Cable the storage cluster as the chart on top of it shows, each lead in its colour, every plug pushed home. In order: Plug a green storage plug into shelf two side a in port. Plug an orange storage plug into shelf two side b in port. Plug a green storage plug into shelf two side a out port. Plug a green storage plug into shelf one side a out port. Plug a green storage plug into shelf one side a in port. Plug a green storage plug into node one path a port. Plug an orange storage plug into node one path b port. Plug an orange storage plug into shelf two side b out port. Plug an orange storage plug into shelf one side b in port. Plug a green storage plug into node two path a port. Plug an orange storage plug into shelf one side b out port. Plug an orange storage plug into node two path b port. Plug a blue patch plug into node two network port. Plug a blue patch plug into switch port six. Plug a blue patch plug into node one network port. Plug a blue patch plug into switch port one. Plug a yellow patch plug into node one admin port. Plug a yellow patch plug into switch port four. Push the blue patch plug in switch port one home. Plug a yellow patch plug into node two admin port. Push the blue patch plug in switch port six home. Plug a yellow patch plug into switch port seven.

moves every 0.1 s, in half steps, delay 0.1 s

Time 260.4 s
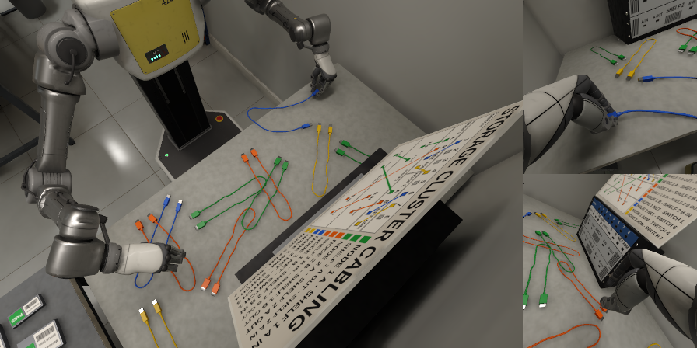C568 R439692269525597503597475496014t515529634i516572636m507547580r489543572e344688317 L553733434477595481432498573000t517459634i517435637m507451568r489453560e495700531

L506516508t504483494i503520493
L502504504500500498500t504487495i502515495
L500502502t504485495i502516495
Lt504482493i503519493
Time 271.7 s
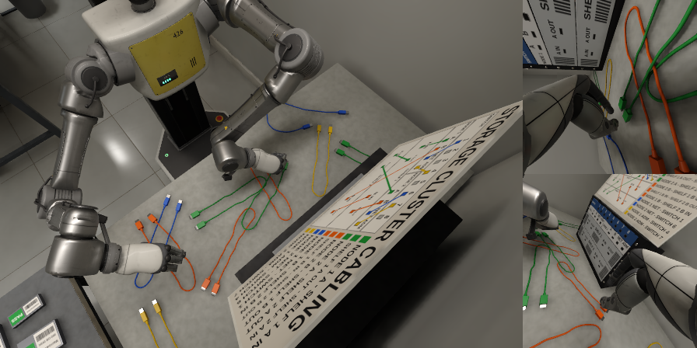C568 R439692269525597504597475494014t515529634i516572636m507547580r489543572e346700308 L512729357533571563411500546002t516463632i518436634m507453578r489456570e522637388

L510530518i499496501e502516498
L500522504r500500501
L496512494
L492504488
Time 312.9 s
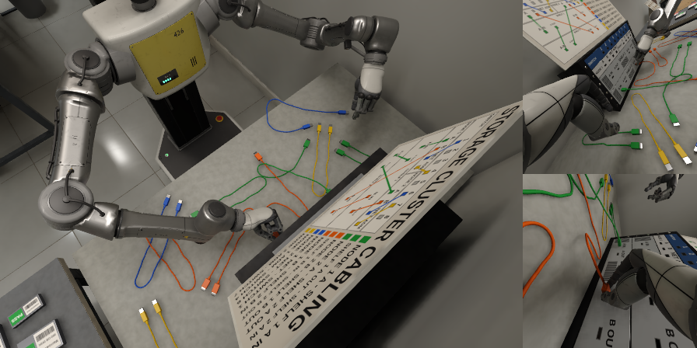C568 R508723287550570449577491564003t516538634i517565637m507548568r489547560e385656293 L573692382492597476511525596014t515471634i516427635m507453580r489456571e550702479

R496496498t508533485i507466484
R500496494t508525490i505474489m500501499r500500499
R502498492t507518494i503481494
R502500494t507520493i503479493
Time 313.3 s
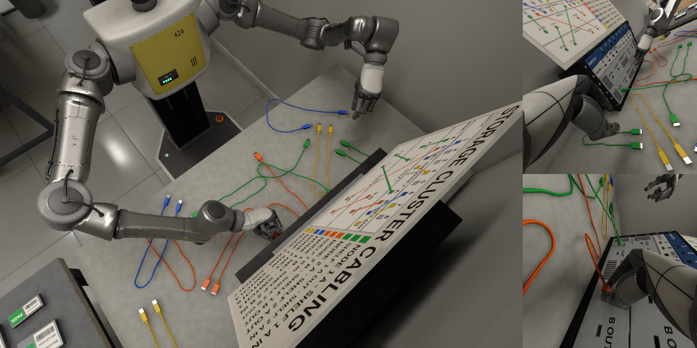C568 R508723286550570449577492564004t516538634i516566637m507549567r489547559e384656293 L573692382492597476511525596014t515471634i516427635m507453580r489456571e550702479

Rt507524491i504475491
Rt508526490i506471488r500500501
Rt508529488i507467486m500499501
R500498496t508532485i507464483
Rt508535483i508462481
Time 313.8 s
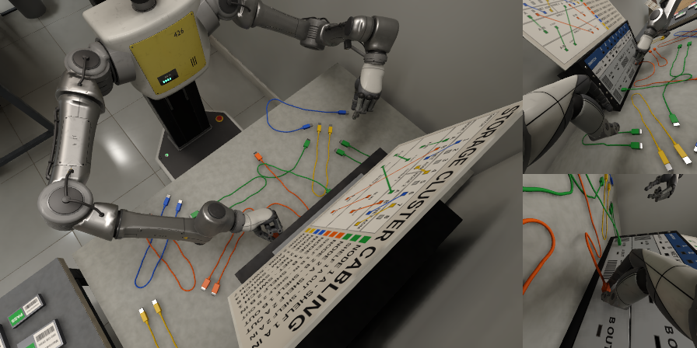C568 R508723286550570449577492564003t517539634i516566637m507549567r489547560e385656293 L573692382492597476511525596014t515471634i516427635m507453580r489456571e550702479

R502500492t508535483
R504502490t508535483
Rt508534484
hold
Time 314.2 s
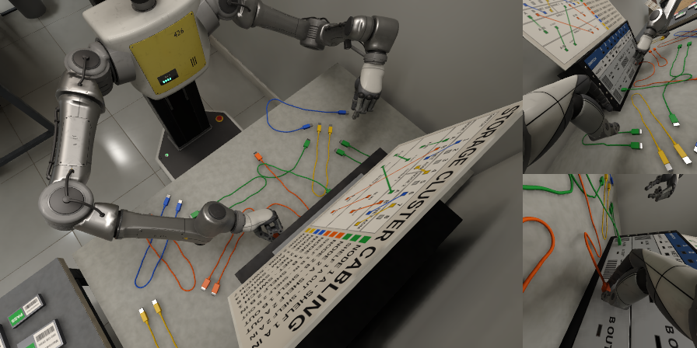C568 R509723285550570449576492564002t517539634i517566637m507548568r489547560e385657293 L573692382492597476511525596014t515471634i516427635m507453580r489456571e550702479

hold
R504502490
R506502486
R508502484
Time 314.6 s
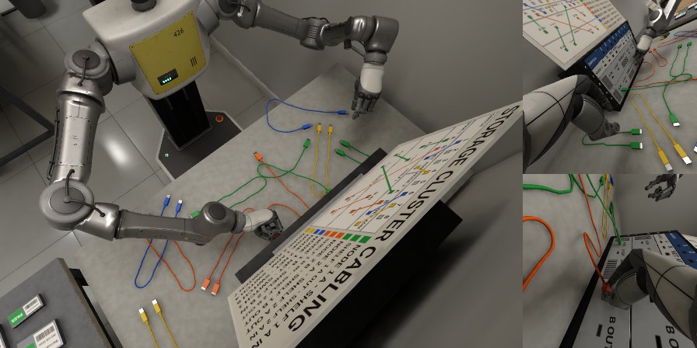C568 R509723285550570449576492564002t517539634i517566637m507548568r489547560e385657293 L573692382492597476511525596014t515471634i516427635m507453580r489456571e550702479

R508504482
hold
Rt504534484i508461480
R504504488t504534484
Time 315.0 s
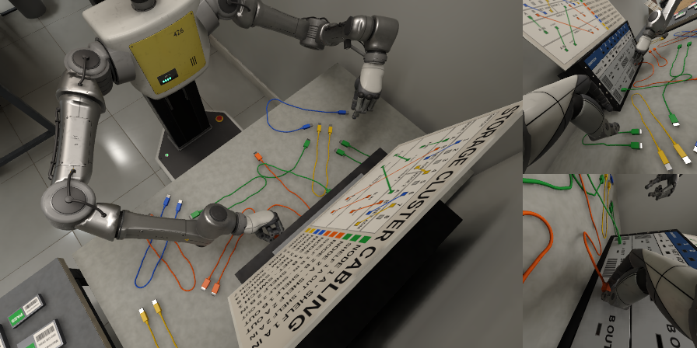C568 R509723284550570449576492564002t517539634i517566637m507548568r489547560e386658293 L573692382492597476511525596014t515471634i516427635m507453580r489456571e550702479

Rt504534484
Rt504534484
R500500496t504534484
R496498502t504534484
R496498502t504534484
R496498502t504535484
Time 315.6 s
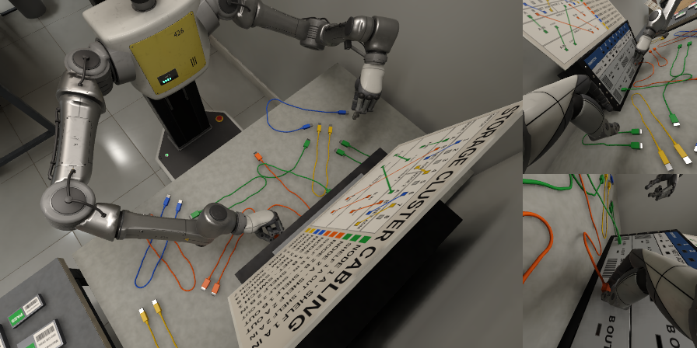C568 R509723285550570449576492564002t517539634i517566637m507548568r489547560e385657293 L574692381492597476511525596014t515471634i516427635m507453580r489456571e550702479

Rt504535483 L496496502
Rt504535483
Rt504535483
Rt504535483
R496498502t504535483
Rt504535483
Rt504535483
Rt504535483
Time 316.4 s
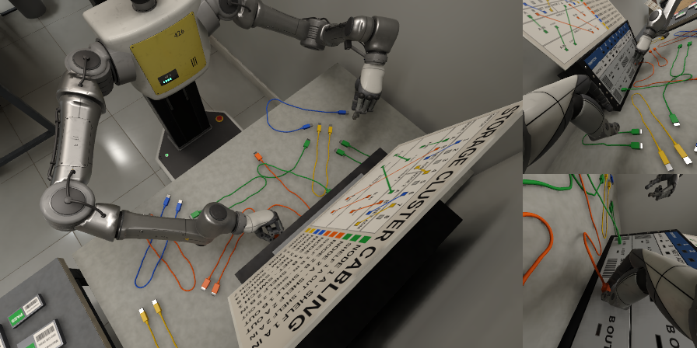C568 R509723285550570449577492564003t517538634i517566637m507548568r489547560e385657293 L574692382492597476511525596014t515471634i516427635m507453580r489456571e550702479

Rt504535483
Rt504535483
Rt502518494i504479493
Rt500499500i500499500
Ri500501500
hold
R496500502t500500499i500500499
Rt500499500
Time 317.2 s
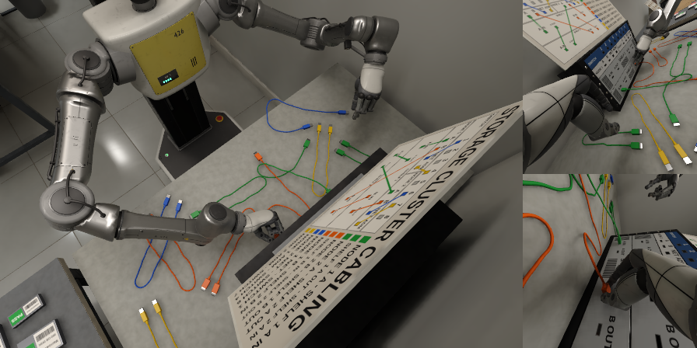C568 R509723285550570449577492564006t516536634i517569637m507548568r489547560e385657293 L573692382492597476511525596014t515471634i516427635m507453580r489456571e550702479

Rt499496500i499504499
Rt499494500i499504499m500501504r500498505
Rt499496500i499503499m500499505
Ri500500499m499499509r500499506
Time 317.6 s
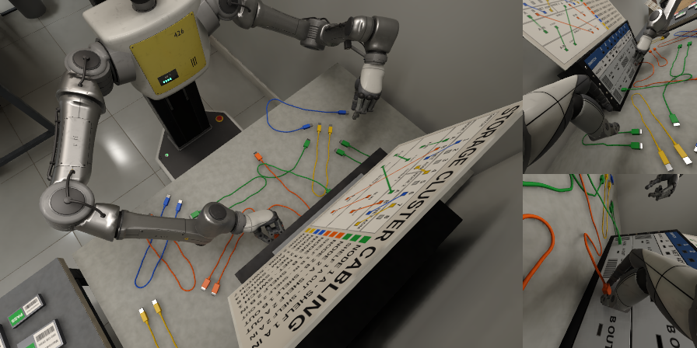C568 R509724285550570449577492564012t516532634i516572636m507549570r489546563e385657293 L573692382492597476511525596014t515471634i516427635m507453580r489456571e550702479

R492492506i500498500m499499505r500499506
R482482516m499501504r500499505
R470472528500502500500i500498500m500500502r500499504
R461466539500504500500m500500502
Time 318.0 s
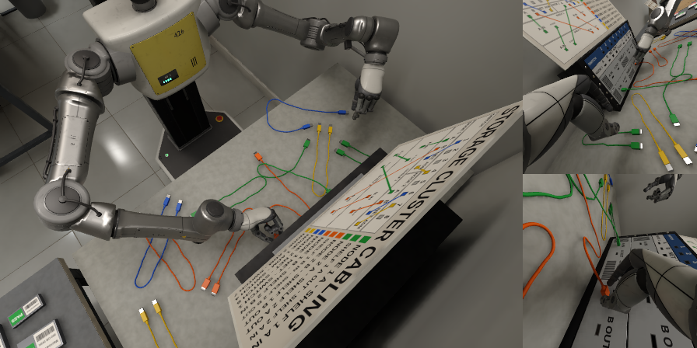C568 R507721287550570449577491563012t515531634i516572636m506548576r489544570e383655293 L573692381492597476511525596014t515471634i516427635m507453580r489456571e550702479

R455470537500514500500m500500502
R452484529500530502500m500500502e506426508
R448496523500546502500m500500502e526424512
R444504519500558502500m500500502
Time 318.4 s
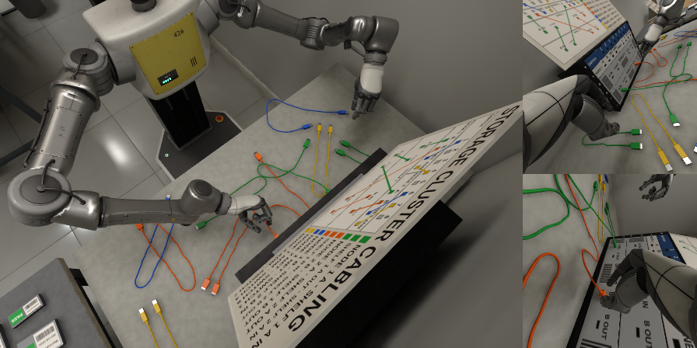C568 R497717294541570442586492550012t515531634i516571636m507547579r489544571e380642294 L573692382492597476511525596014t515471634i516427635m507453580r489456571e550702479

R438508515500564504500
R436508515500566506500e554474511
R434508515498568506500e562486511
R436508515498568506500e564498511
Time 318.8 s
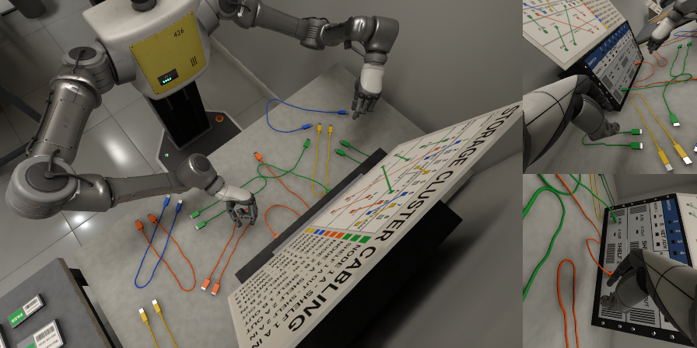C568 R482718297509571431600493506012t515531634i516571636m507547580r489544571e387632296 L573692382492597476511525596014t515471634i516427635m507453580r489456571e550702479

R438508513500568506500e560506509
R438508513500568506500e562510511
R438510513500566506500e554514509
R438510511500566506500e548518509
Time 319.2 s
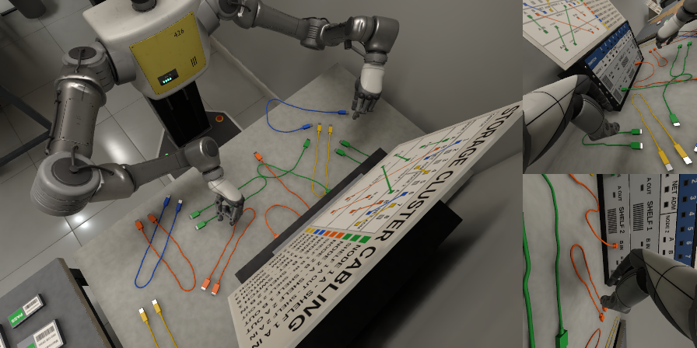C568 R467720299473571436591497458012t515531634i516571636m507547580r489544571e398632298 L573692382492597476511525596014t515471634i516427635m507453580r489456571e550702479

R440508509502564504500e536520507
R446506509502558504500
R458506507500546504500e522510504
R470504504500532502500e524490510
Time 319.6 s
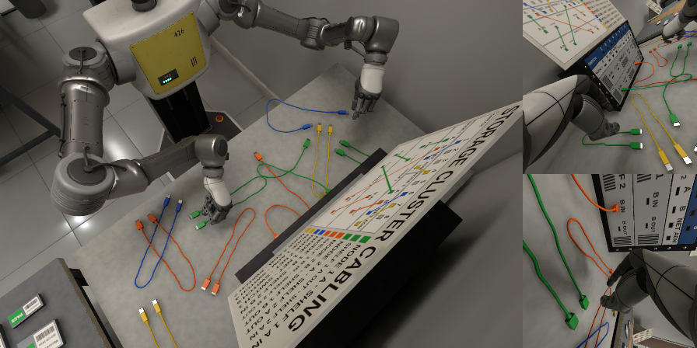C568 R454722302446571455564500423012t515531634i516571636m507547580r489544571e405636299 L573692382492597476511525596014t515471634i516427635m507453580r489456571e550702479

R482502502500520500500e522482512
hold
hold
hold
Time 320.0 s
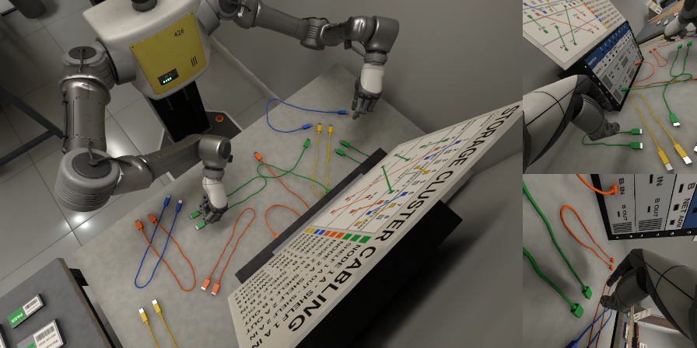C568 R451722302441571461554500416012t515531634i516571636m507547580r489544571e408633300 L574692382492597476511525596014t515471634i516427635m507453580r489456571e550702479

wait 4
R498500500
hold
hold
R498498500
R494508496t500498500i500502500
R488524492
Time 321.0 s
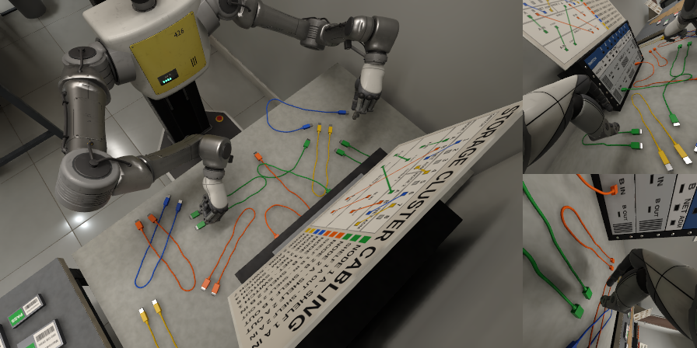C568 R451723302441571461554500416012t515531634i516571636m507547580r489544571e408634300 L573692382492597476511525596014t515471634i516427635m507453580r489456571e550702479

R480540488
R476552484
R478554486
R488544494500500500500
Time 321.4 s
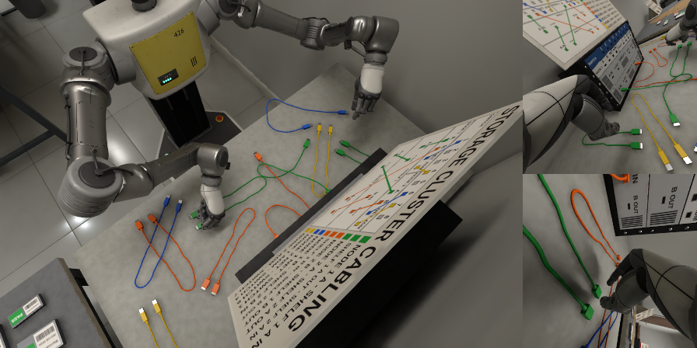C568 R447732299441571462554500416014t515529634i516572636m507547580r489544571e407639299 L573692382492597476511525596014t515471634i516427635m507453580r489456571e550702479

R496526500
R498510500
hold
R496502500502500500500
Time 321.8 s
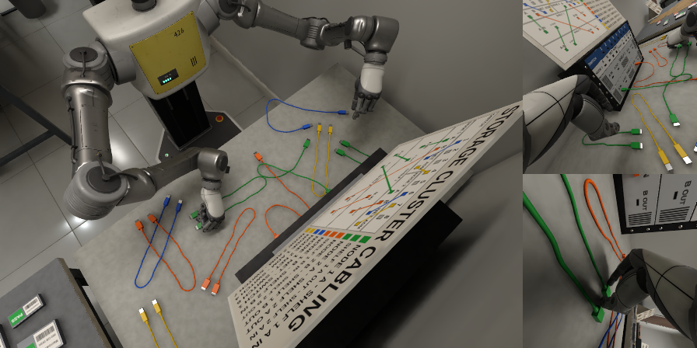C568 R447737299441571461554500416014t515529634i516572635m507547580r489544571e407644298 L573692382492597476511525596014t515471634i516427635m507453580r489456571e550702479

hold
Rt501504500i501496500
Rt501505500i501495500
hold
Rt501505500i501493500
Rt501506500
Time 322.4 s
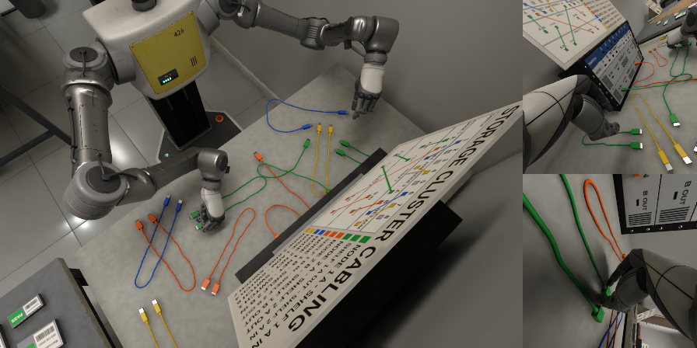C568 R447737299441571461554500416012t515531635i516571636m507547580r489544571e407644298 L573692382492597476511525596014t515471634i516427635m507453580r489456571e550702479

R496504500i501492499
Rt501507500i501490499
Rt501508499i501490499
Rt501509499i501490499
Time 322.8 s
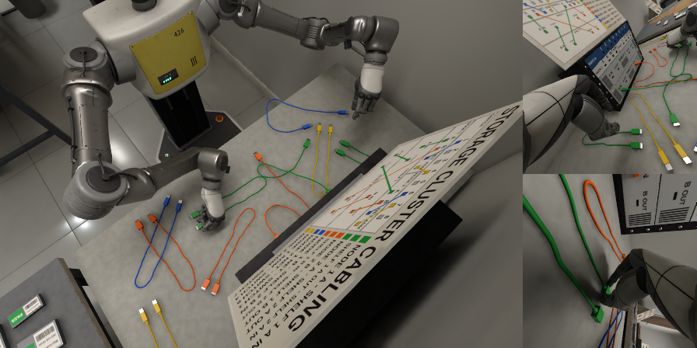C568 R447736299441571461554500416008t516534636i516568637m507547580r489544571e407644298 L573692382492597476511525596014t515471634i516427635m507453580r489456571e550702479

Rt502510499i502488499
Rt501509498i502488497
Rt502519493i504479492m500500497r500500498
Rt504529488i506470487r500500497
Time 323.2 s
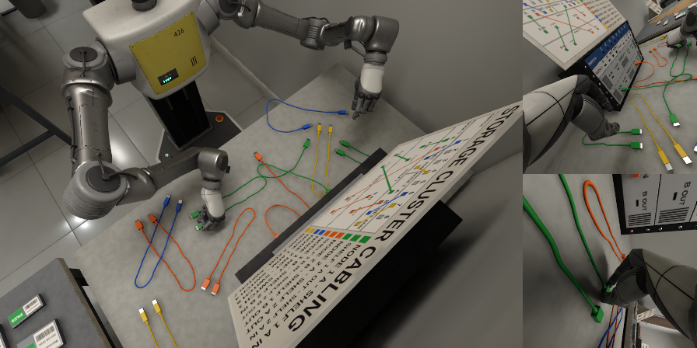C568 R447736299441571462554500416005t516535636i516566638m507547580r489544571e407644298 L573692382492597476511525596014t515471634i516427635m507453580r489456571e550702479

Rt504531487i506467485m500500496r500500497
R494498502t503530488m500500497r500500497e500494500
R494486502t503529488m500500497r500500497e500484502
R496474500t503529488m500500497r500500497
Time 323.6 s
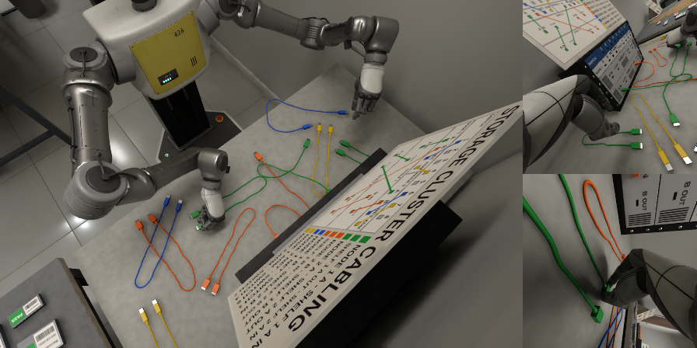C568 R447736299441571461554500416003t516538635i517565637m507547576r489544568e407644298 L573692382492597476511525596014t515471634i516427635m507453580r489456571e550702479

R498468500t502522492i503474490m500500497r500501497
R498476502t501515496i502482494m500500497r500501497
Rt501515495i498481493m500500497r500501497
R498496500i491482493m500500497r500501497
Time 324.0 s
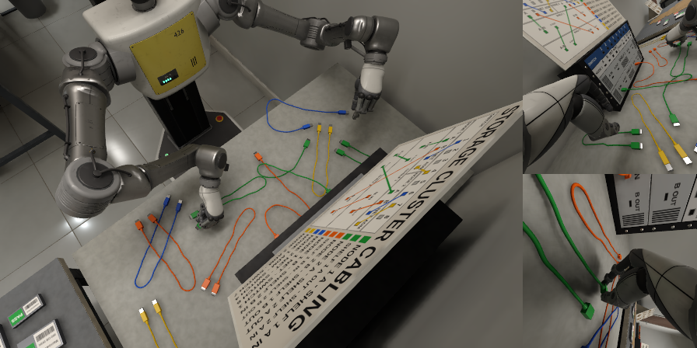C568 R446731299441571462554500416002t516538635i529563637m507548572r489545564e405639298 L573692382492597476511525596014t515471634i516427635m507453580r489456571e550702479

Ri499482494m500500497
Rt504518495i503484495m500501497r500501498
hold
R498490500t504521493i503481493
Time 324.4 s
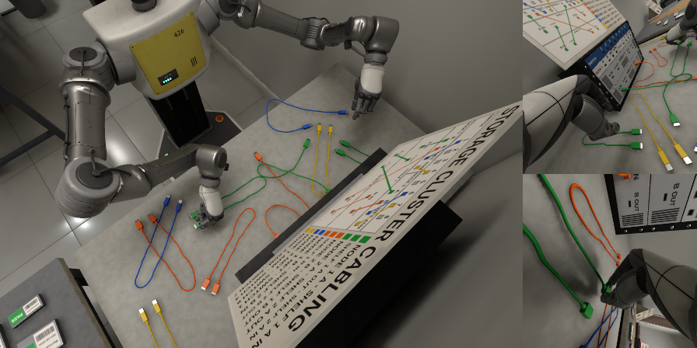C568 R447731299440571462554500416004t516536635i517564637m507548569r489546561e405639298 L573692382492597476511525596014t515471634i516427635m507453580r489456571e550702479

R498472500i502479492
R510460506498492498500
R532462514498478498500
R560470525498462498500e526476514
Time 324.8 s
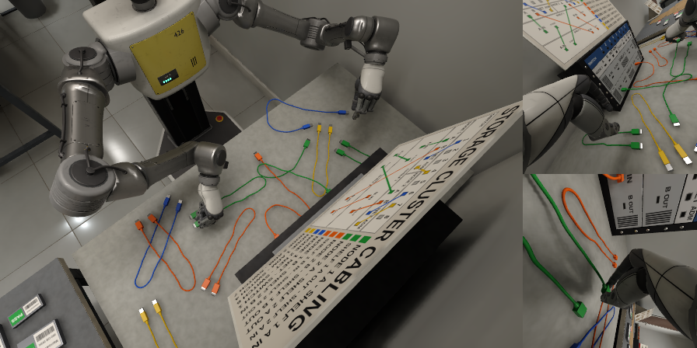C568 R448726299442571460556500417004t516536635i517564637m507549568r489546560e404636299 L573692382492597476511525596014t515471634i516427635m507453580r489456571e550702479

R589472535496446498500e540476519
R605472538496436496500t505524491i505476490e536478519
R609470540496432496500t505528489i505473488e526480516
R609470540498432494500t505531487i504469486e514480512
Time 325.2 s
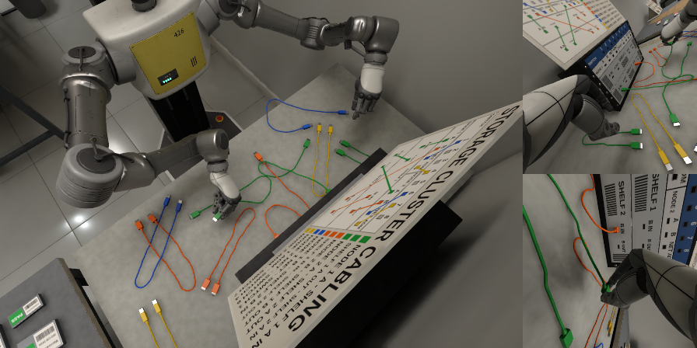C568 R466720305461570440582497443004t516536635i518564637m507549568r489546560e411630302 L574692382492597476511525596014t515471634i516427635m507453580r489456571e550702479

R609470538498430494500t506533486i498466483e506484508
R611472538500430492500t507537483i503463481e498488502
R611478536500428492500t507538482i506462480e494498498
R611492534500428492500e494518492
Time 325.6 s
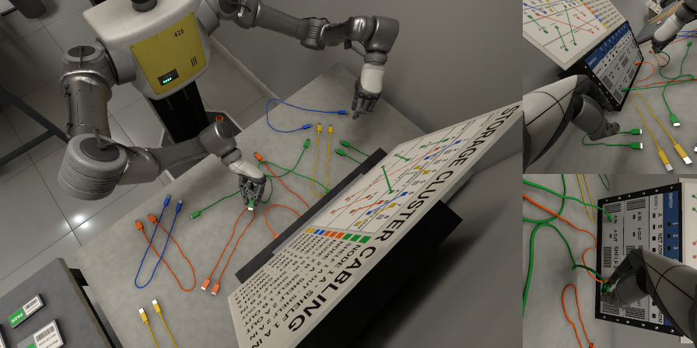C568 R492713313498569428599493490003t516537635i518564637m507549568r489546560e414626305 L573692382492597476511525596014t515471634i516427635m507453580r489456571e550702479

R610510532502428492500e500542488
R606526530504432494500
R600538527504436494500
R586540511504448494500
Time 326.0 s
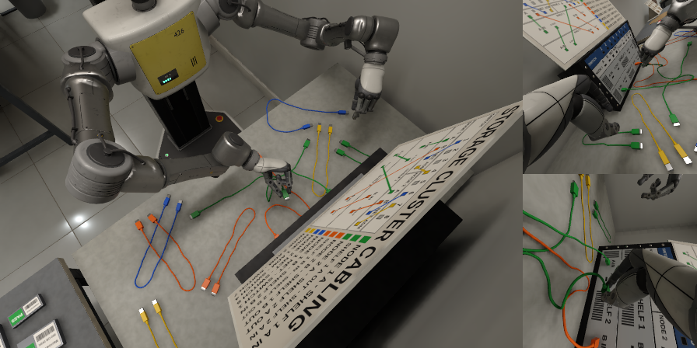C568 R521716322539569439589490545003t516537635i518564637m507549568r489546560e416637303 L574692382492597476511525596014t515471634i516427635m507453580r489456571e550702479

R570532485502466496500
R552518469502482498500
R536510465502492498500
R520504474
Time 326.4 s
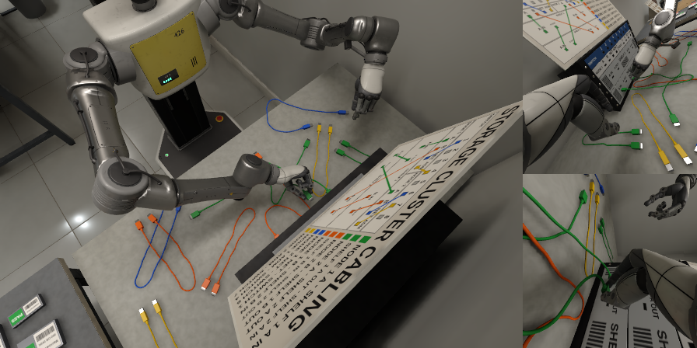C568 R535722320552569449577488563003t516537635i518564637m507549568r489546560e418648302 L574692381492597476511525596014t515471634i516427635m507453580r489456571e550702479

R506500488
Rt507535484i506465483r500501500
R498498500t507527490i504472489m500500499
Rt506520494i502480493r500501499
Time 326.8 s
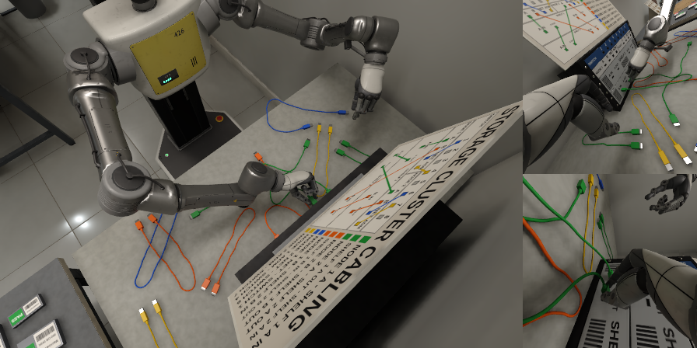C568 R538722317553569450576487564003t516537635i517564637m507549568r489546560e418652302 L573692382492597476511525596014t515471634i516427635m507453580r489456571e550702479

R498500498498500500500t506520493
R500500496496498502500t507520493i503479492r500499500
R504500494494498504500t507520493m500500501r500500501
R506500494494498504500t507520493
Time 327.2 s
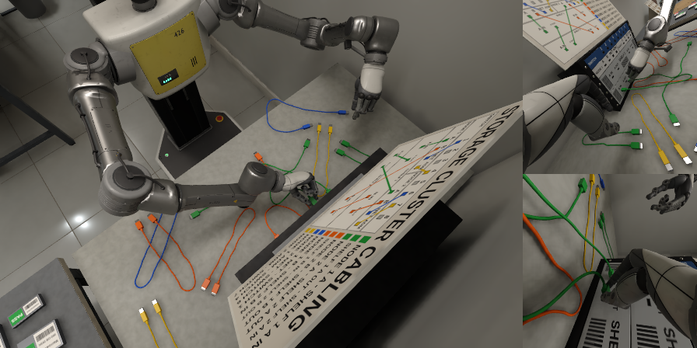C568 R539723316553568450576489564004t516537635i516565637m507549567r489547559e418652302 L573692382492597476511525596014t515471634i516427635m507453580r489456571e550702479

R506500492496500504500t506520493
R504498490498500502500t507520493
R504498492t507520493
R504500492t507520493
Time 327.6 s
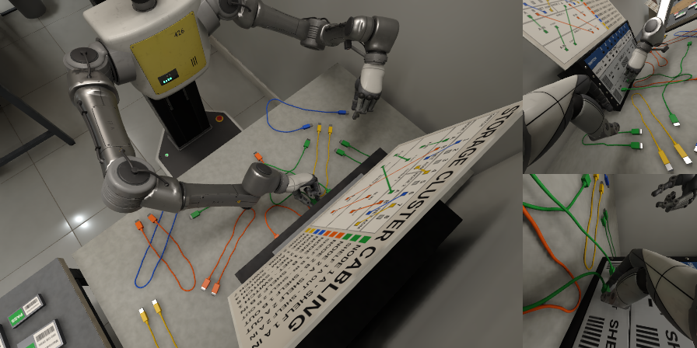C568 R540723314552568448575493565004t516537635i517565637m507549568r489547560e421650304 L574692382492597476511525596014t515471634i516427635m507453580r489456571e550702479

R504500492t507522493i503477492
R504500494t507525491i504474490
Rt508529489i505471488
R502498494t508532487i507467486
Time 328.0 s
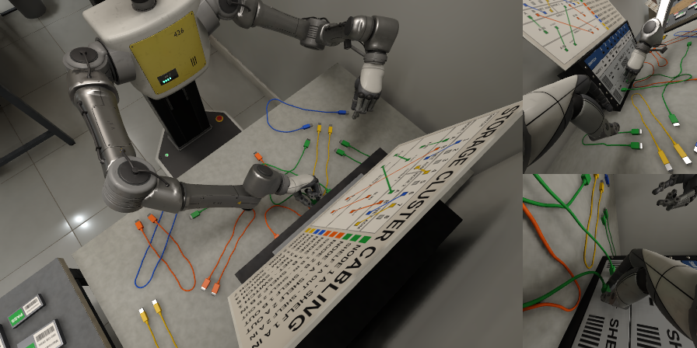C568 R541723314551568448575493565004t516537635i517565637m507549568r489547560e421651304 L573692382492597476511525596014t515471634i516427635m507453580r489456571e550702479

Rt508535484i507464483
R502498492t508538482i508461480
R506500488
R508500486
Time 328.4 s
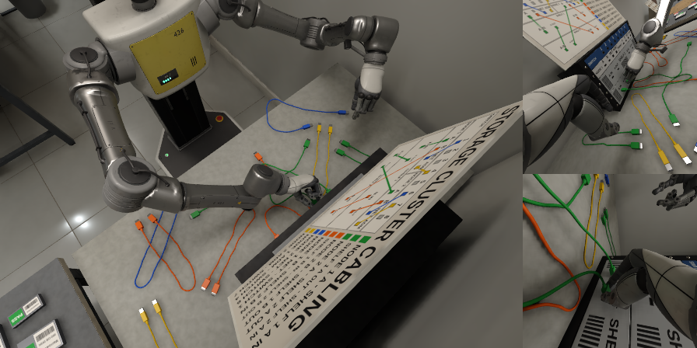C568 R541723313551568448575493565003t516538635i517565637m507549568r489547560e421651304 L573692382492597476511525596014t515471634i516427635m507453580r489456571e550702479

R508500484
R508502486
hold
hold
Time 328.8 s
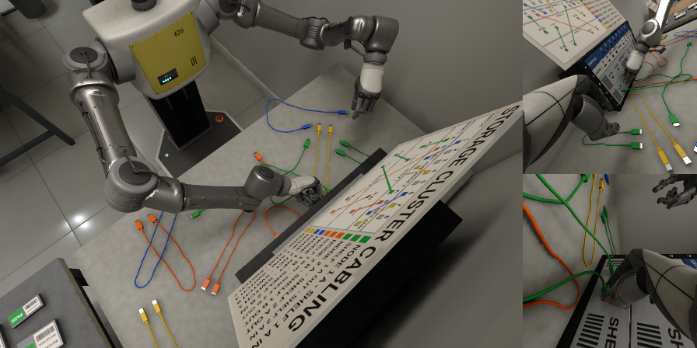C568 R542723312552568448575493565003t516538635i517565637m507549568r489547560e422652304 L573692382492597476511525596014t515471634i516427635m507453580r489456571e550702479

R504502486
R502502484
R504500486
R508498488
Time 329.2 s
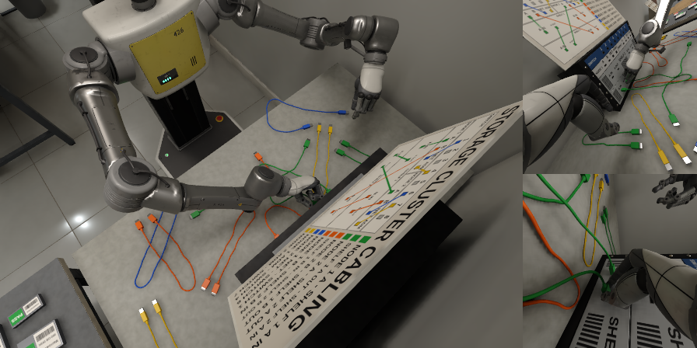C568 R542723312552568449575493566003t516538635i517565637m507549568r489547560e421652304 L573692382492597476511525596014t515471634i516427635m507453580r489456571e550702479

R510500490
R512504490t505537483
R510506488t505537483
R506508484t505538482
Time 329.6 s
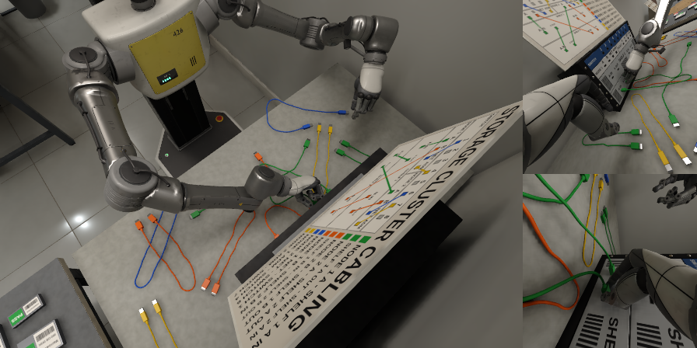C568 R542723312552568448575493566003t516537635i517564637m507549568r489547560e422652304 L573692382492597476512525596014t515471634i516427635m507453580r489456571e550702479

R504506482t505538482
R504504480t505538483
R506500482t505537483
R508498484t505537483
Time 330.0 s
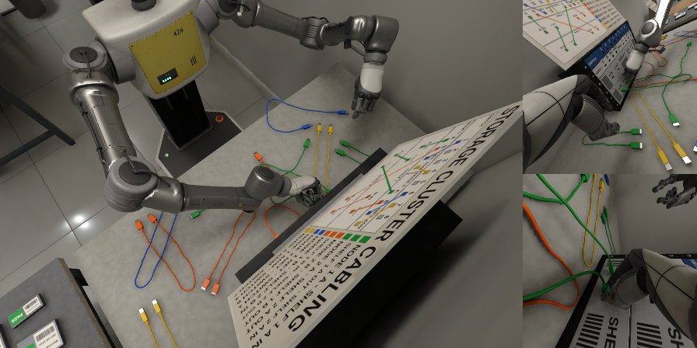C568 R542723312552569449575493566003t516537635i517564637m507549568r489547560e422652304 L573692382492597476511525596014t515471634i516427635m507453580r489456571e550702479

R510502486t505537483
Rt505537483
R508504484t505538483
Rt505537483
Rt505537483
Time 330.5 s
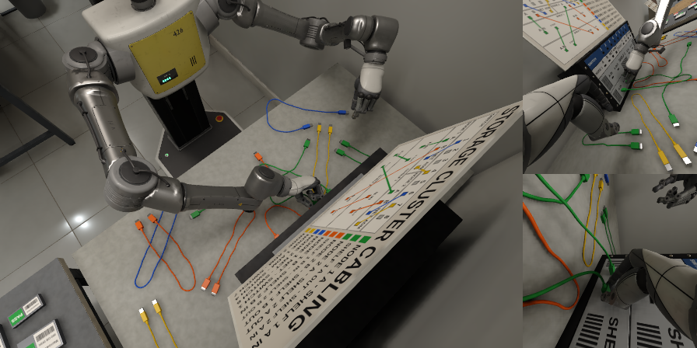C568 R542723312552569449575493566003t516537635i517564637m507549568r489547560e422652304 L573692382492597476511525596014t515471634i516427635m507453580r489456571e550702479

Rt505537483
Rt505537483
R510504482t505537483
R512506480t505537483
Rt505538483
Rt505538482
Rt505538482
Rt505538482
R510504482t505538482
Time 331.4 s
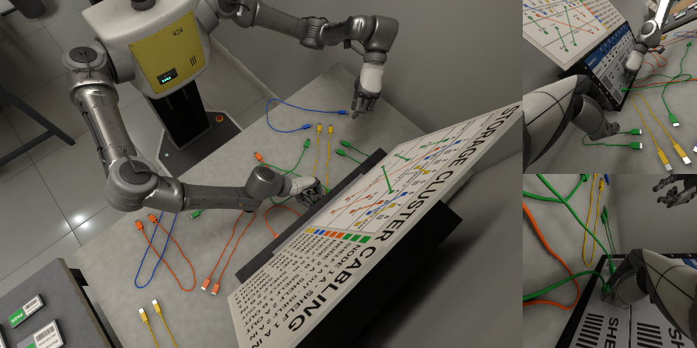C568 R542723312552569449575493566003t516537635i517564637m507549568r489547560e422652304 L573692382492597476511525596014t515471634i516427635m507453580r489456571e550702479

R506504488t505538482
R502502494t505538482
R498500498t505538482
R496498502t505538482
R496498504t505538482
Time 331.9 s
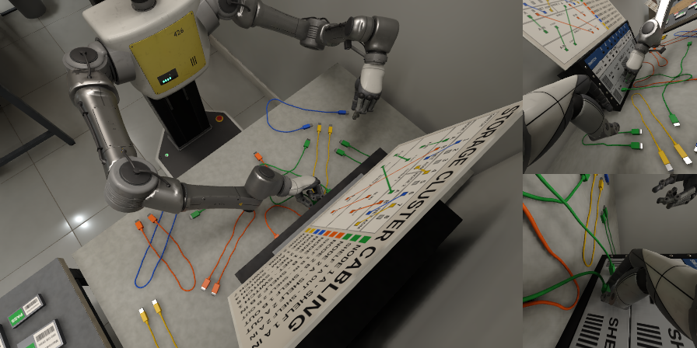C568 R542723312552568448575493565003t516537635i517564637m507549568r489547560e422652304 L574692381492597476511525596014t515471634i516427635m507453580r489456571e550702479

Rt505538482
Rt505538482
Rt505538482
Rt503530488i505470487
Rt501510497i502489497
Rt500499500i500501500
